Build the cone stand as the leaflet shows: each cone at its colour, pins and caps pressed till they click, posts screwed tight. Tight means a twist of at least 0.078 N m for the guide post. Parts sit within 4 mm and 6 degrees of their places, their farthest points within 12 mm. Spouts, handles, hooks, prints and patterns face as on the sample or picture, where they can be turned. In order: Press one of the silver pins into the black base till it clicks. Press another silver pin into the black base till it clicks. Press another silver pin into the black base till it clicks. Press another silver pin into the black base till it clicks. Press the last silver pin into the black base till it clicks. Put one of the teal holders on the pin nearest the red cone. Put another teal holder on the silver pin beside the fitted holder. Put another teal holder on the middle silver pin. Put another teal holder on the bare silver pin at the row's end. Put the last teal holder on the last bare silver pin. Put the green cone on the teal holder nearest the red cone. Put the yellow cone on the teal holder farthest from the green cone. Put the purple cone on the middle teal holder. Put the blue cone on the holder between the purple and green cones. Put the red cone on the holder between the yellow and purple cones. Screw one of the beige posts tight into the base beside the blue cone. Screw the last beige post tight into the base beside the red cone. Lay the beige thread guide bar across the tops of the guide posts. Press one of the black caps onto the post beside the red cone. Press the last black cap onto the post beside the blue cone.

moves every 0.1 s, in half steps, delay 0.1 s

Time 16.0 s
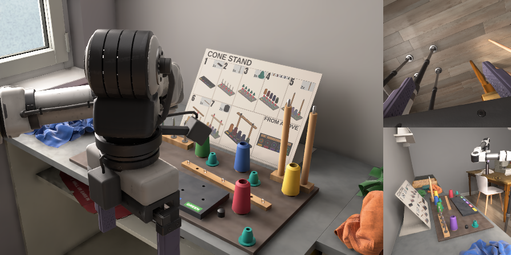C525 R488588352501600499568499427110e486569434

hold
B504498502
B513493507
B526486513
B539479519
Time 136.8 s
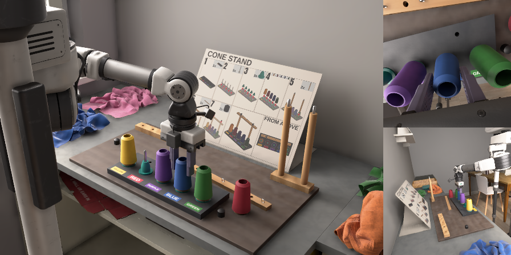C525 R500646496501600501577500437049e412575514

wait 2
R500492500
R500474500
R501456499e500484500
R503444500
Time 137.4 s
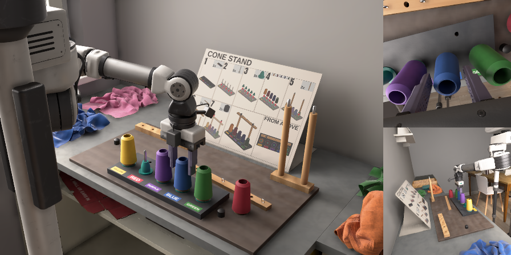C525 R500644496501600501577500437051e412574514

R517446493500500500506
R537456485
R562476472
R582496466
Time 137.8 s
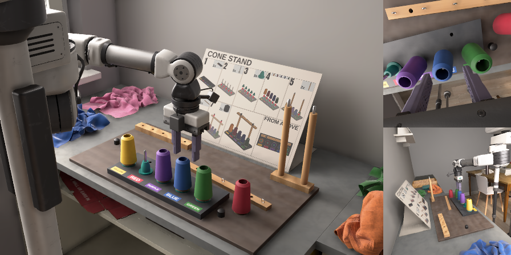C525 R504634495501600501577500437051e416569515

R594506461
R597510458
R593512459
R588514461
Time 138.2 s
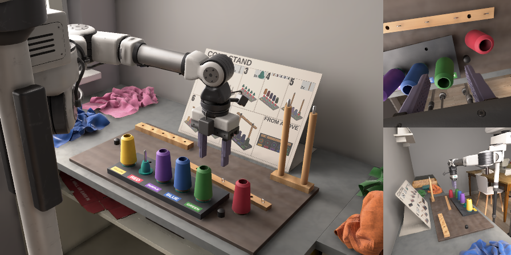C525 R522634487501600501577500437057e438569519

R572520470
R546526479
R521524492
R507512498
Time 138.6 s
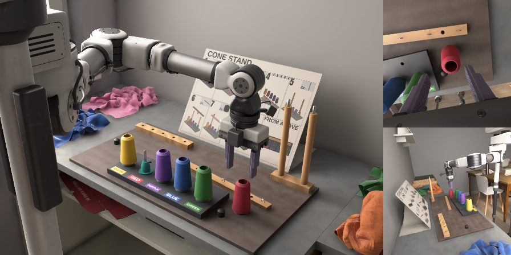C525 R537638480500600501577500437057e455572517

hold
hold
hold
hold
R500516500
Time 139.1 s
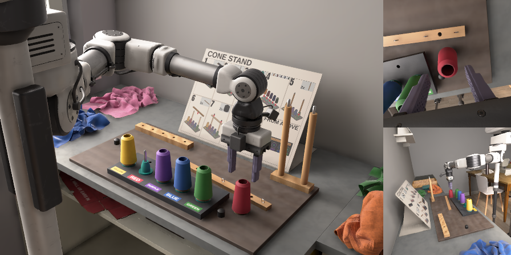C525 R538639480501600501577500437057e455573517

R500532500e501524499
R501550499
R500556500
R499550499
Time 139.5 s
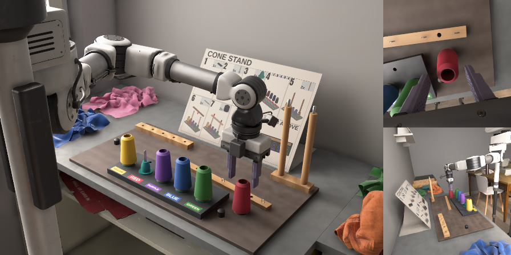C525 R538645480501600501577500437057e456576517

R500532500
R500516500
R500506500
hold
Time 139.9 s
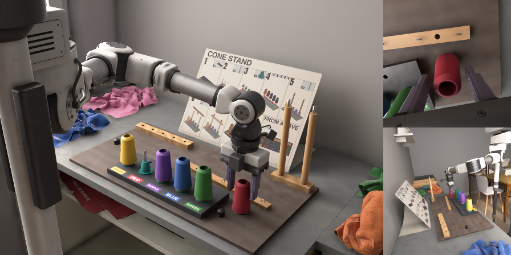C525 R538652480501600501577500437057e456580517

R500500500500500500479
hold
hold
hold
hold
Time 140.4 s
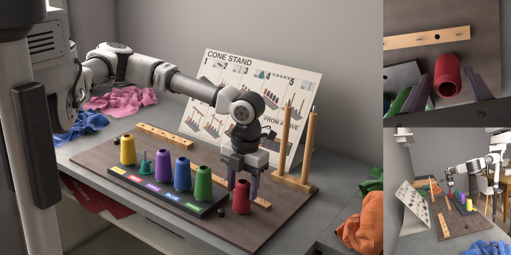C525 R538653480501600501577500437047e456580517

hold
R500496500
R499480501500500500495
R498460506
R487440521
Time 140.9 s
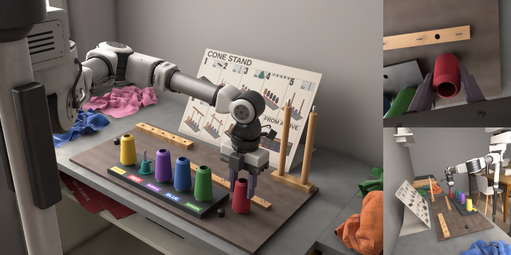C525 R538651480501600501577500437040e456579517

R474426538
R460432560
R448446574e422474506
R439460580499500501500e414486504
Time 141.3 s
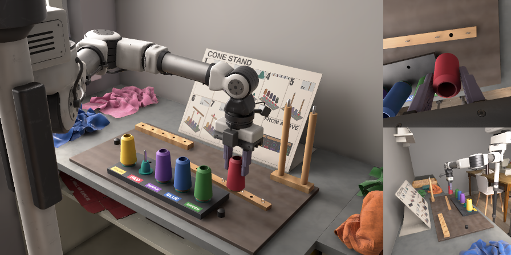C525 R533638487501600501577500436040e448571518

R434466580
R428468575
R422468567
R414466557
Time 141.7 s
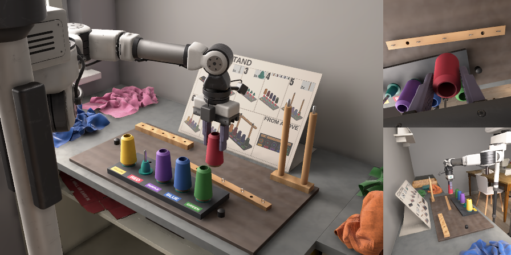C525 R519630504501600500577500436040e430568518

R408466549
R402468538
R400470528
R396474520e403496456
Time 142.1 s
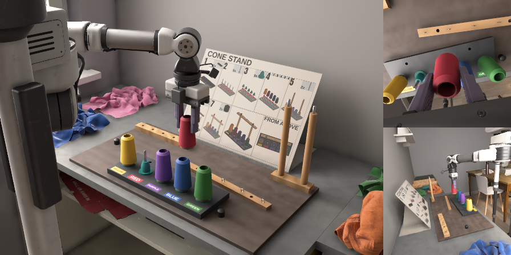C525 R500623514501600501577500436040e409564513

R399480514
R408502510
R427526507
R456542504
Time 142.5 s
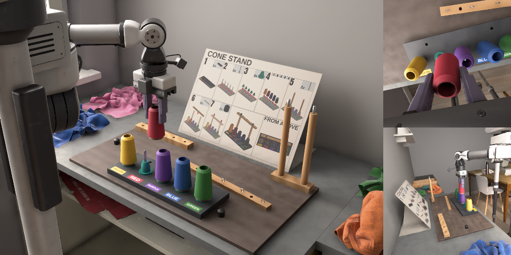C525 R480620517501600501577500436040e390564503

R482540502
R494526500
hold
hold
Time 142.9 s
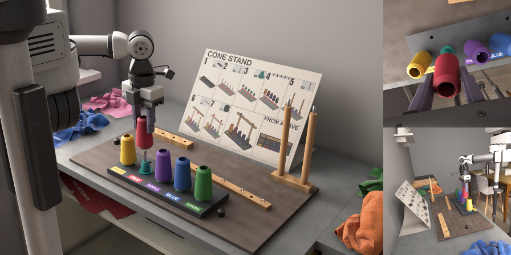C525 R474627518500600501577500436040e385568500

hold
R501516501
R500534500
R501552499
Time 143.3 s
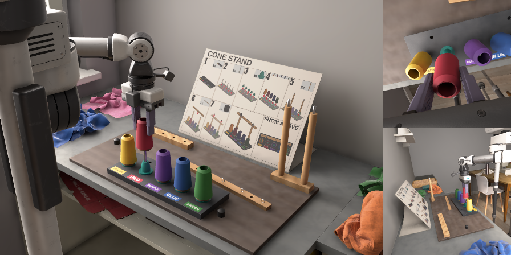C525 R474630518500600501577500436040e385568500

R501562499
R500562500
R500554500
R500538500
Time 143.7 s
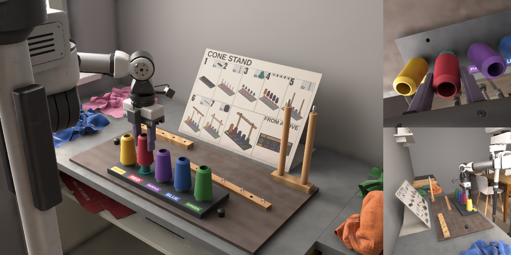C525 R474642518500600501577500436040e385574500

R499524499
R499512499
hold
hold
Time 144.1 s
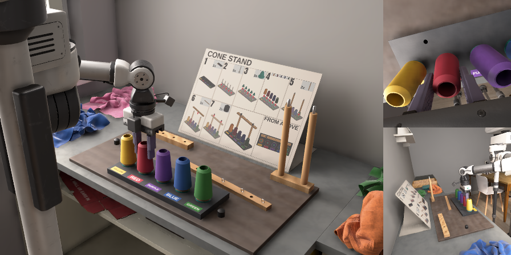C525 R474646518500600501577500437040e385577500

hold
R500500500500500500511
hold
hold
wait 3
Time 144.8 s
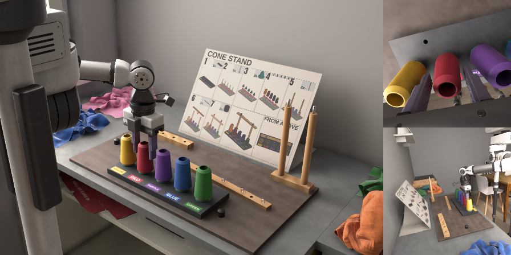C525 R474646518500600501577500437051e385577500

R500490500
R500472500e499494499
R501452501500496500500
R504438501500486500500
R521432497500470500486
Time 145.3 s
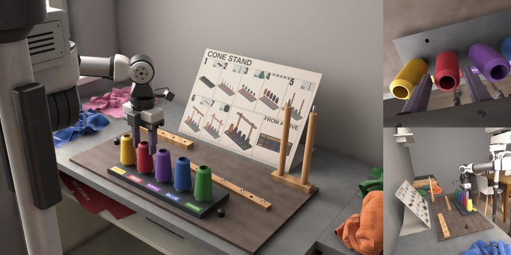C525 R474641518500600501578500437051e385575500

R548430494500452500500
R575438491500442500500
R592454490500438500500
R603466490500438500500
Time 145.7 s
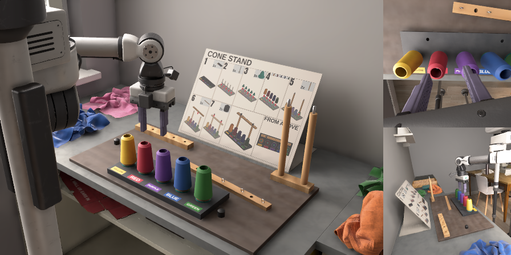C525 R482627517500600501593500463047e393568505

R606470490500438500500
R606470490500440500500
R604470488501440499500
R604470488501440499500
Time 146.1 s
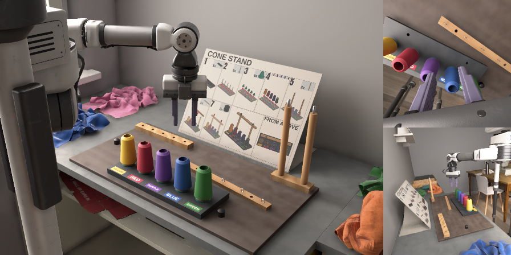C525 R504620515500600501600500506037e414563514

R604470488501440499500
R606470490500440500500
R606470490499440499500
R606470490500442497500
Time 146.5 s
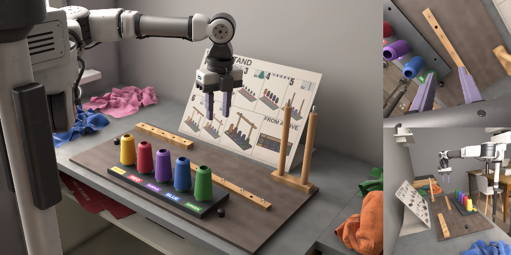C525 R526614512500600501588500548037e436558517

R604470488501442499500
R604470488501440499500
R604470488501440499500
R606470490500440500500
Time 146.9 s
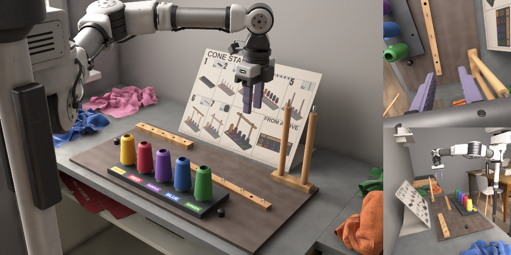C525 R548607510500600500561500580037e457554515

R606470490500440500500
R604470488501442499500
R600472490501442499500
R585480492501448499500
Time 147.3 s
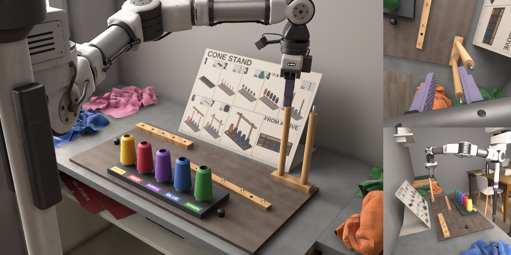C525 R570601507500600500522500598037e479551507

R562494494501458499500
R537502498503474500500
hold
R501502501500498500500
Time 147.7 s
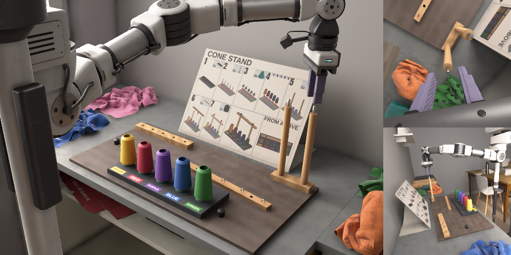C525 R583599505500600500492500600037e494551497

hold
R500500500
hold
R500510500
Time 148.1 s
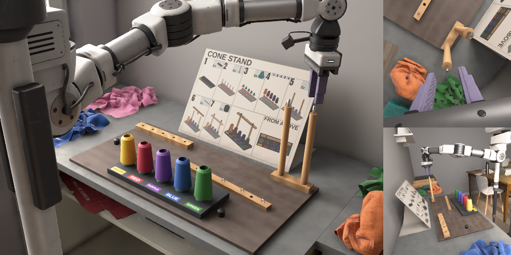C525 R584599506500600500491500600037e494551497

R500532500
R501556501
R501574501
R500574500
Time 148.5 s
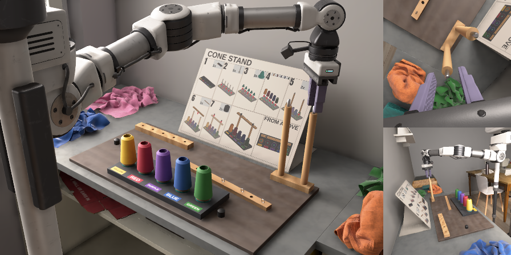C525 R584607506500600500491500600037e494554498

R500556500
R500534500501500499476
hold
hold
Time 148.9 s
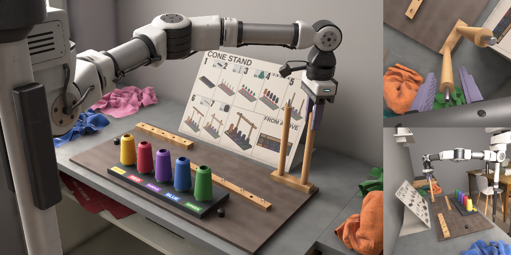C525 R584617506501600500491500600037e493559500

hold
hold
hold
hold
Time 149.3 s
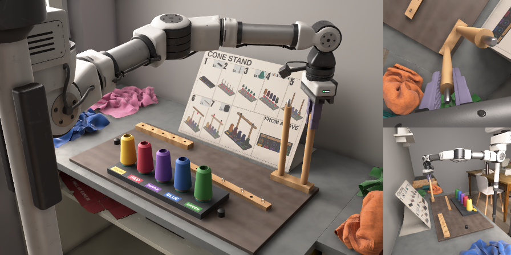C525 R584617506501600501491500600018e493559500

hold
R500492500500498500493
R500476500500498500504
R486466498500482500500
R460466497500454500500
R436470497500428500500
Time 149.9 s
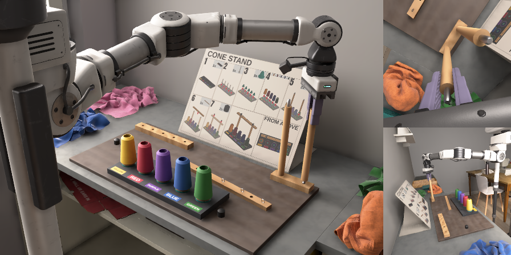C525 R583613505501600501486500599018e492557500

R418474496497416500500
R409478494497412500500
R405480493499410501500
R406478491500410500500
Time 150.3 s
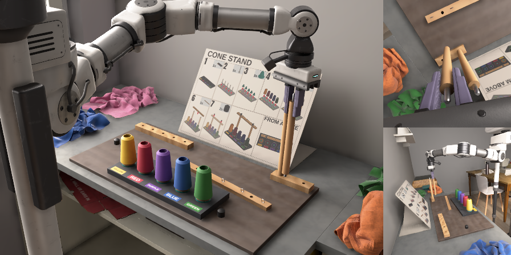C525 R568608505501600500435501576018e477550508

R405478493500410500500
R405480493499408501500e412478515
R405478493499408501500e410490514
R407480493499410501500e410504514
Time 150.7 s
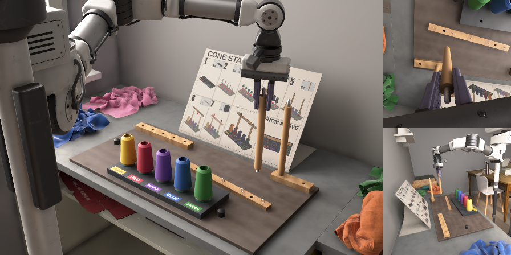C525 R548604503501600501402501522018e457543512

R406478494499410501500e410498508
R406480494499410501500e408494501
R406478494499410501500e408500498
R420480493500422500500e420498493
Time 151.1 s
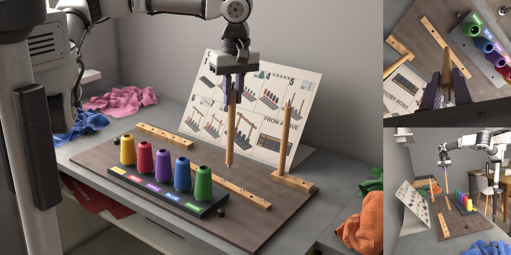C525 R529600502501600501409501459018e439542513

R442486496500440500500e441490491
R464492498499462501500
R481496497499482501500
R493498499
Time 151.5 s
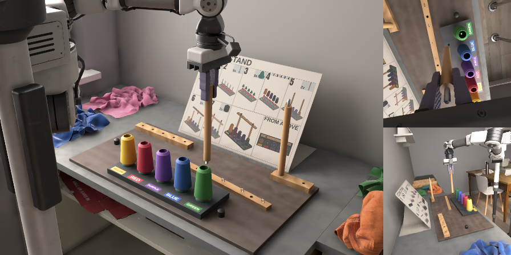C525 R516597501500600501436501423018e426541512

hold
hold
hold
R500516500
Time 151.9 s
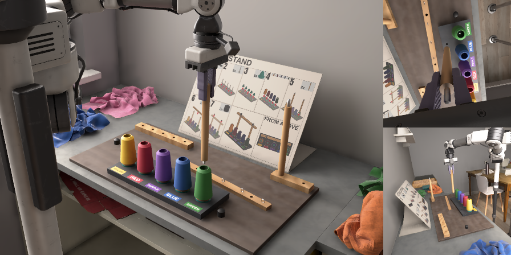C525 R515597501500600500437500422018e425540511

R500534500
R500554500
R499562499
R499558499
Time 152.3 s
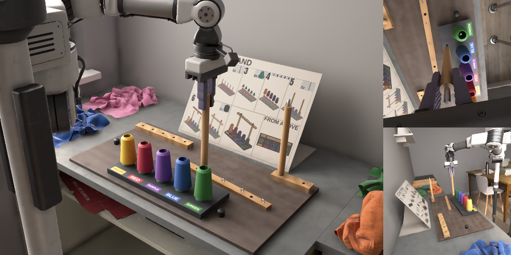C525 R515605501500600500437500422018e425543512

R500546500
R501532499
R500524500
R500518500
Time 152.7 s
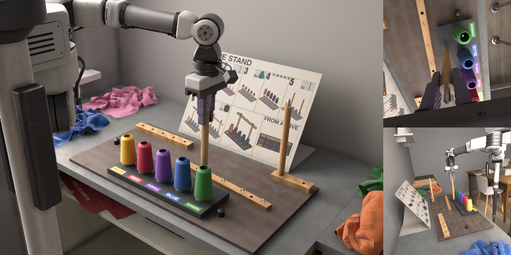C525 R515614500500600500437500422018e425547514

R500516500
R500510500
hold
hold
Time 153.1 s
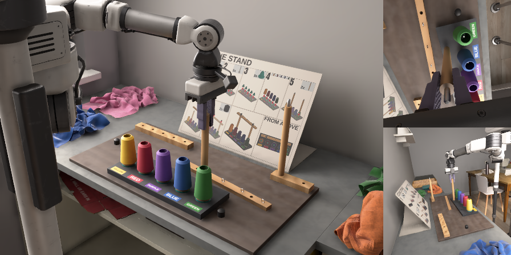C525 R515616501500600500437500422018e426548514

R500504500500548500500
R500506500500596500500e499530507
R500508500500618500500
R500510500500620500500
